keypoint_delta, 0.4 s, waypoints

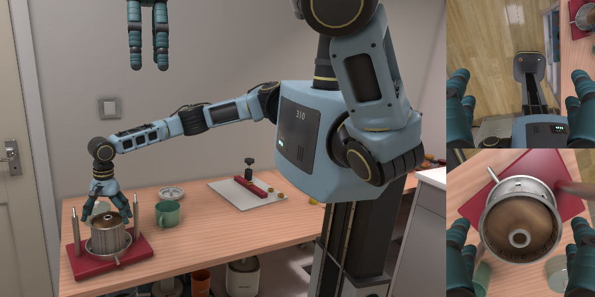R -340 542 888, 0 100 0, -100 0 4, 112, tips 19 -66 131, 19 66 132, -19 66 132, -19 -66 131. L -118 34 531, 0 100 0, -24 0 97, 112, tips 19 66 131, 19 -66 131, -19 -66 131, -19 66 131. Base. Camera 1490, 2 32 95, 100 -5 0

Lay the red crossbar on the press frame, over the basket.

R524407534499500510499500491t500500500i500500500m500500500r500500500 L500500500500500500500500500 B500500500
